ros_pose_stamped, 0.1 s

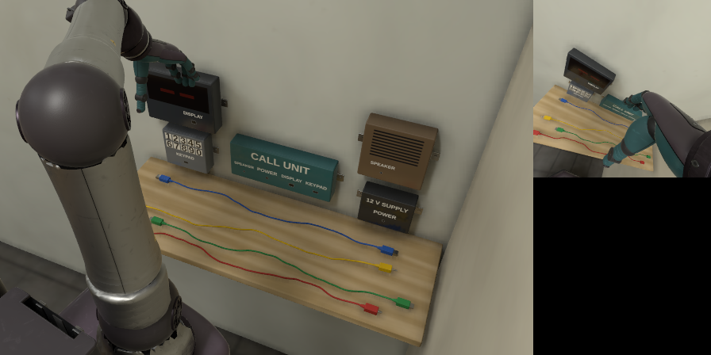R 411 252 446, 0 0 -100, 100 0 0, 96, tips 15 -12 123, 21 106 124, 4 106 125, -13 107 122, -28 104 102. Base. Camera -192 -366 990, 63 39 -67, 53 -85 1
pose: {position: {x: 0.4111, y: 0.2521, z: 0.4465}, orientation: {x: 0.707, y: 0.707, z: -0.002, w: 0.001}}
gripper: {position: 0.0960}
thumb: {thumb_x: 0.0149, thumb_y: -0.0120, thumb_z: 0.1231}
index: {index_x: 0.0211, index_y: 0.1056, index_z: 0.1242}
middle: {middle_x: 0.0039, middle_y: 0.1063, middle_z: 0.1253}
ring: {ring_x: -0.0126, ring_y: 0.1067, ring_z: 0.1216}
little: {little_x: -0.0282, little_y: 0.1043, little_z: 0.1022}
base: {forward: 0.0000, left: 0.0000, turn_left: 0.000}

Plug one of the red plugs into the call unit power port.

pose: {position: {x: 0.4118, y: 0.2514, z: 0.4464}, orientation: {x: 0.707, y: 0.707, z: -0.002, w: 0.001}}
base: {forward: 0.0032, left: 0.0287, turn_left: 0.000}
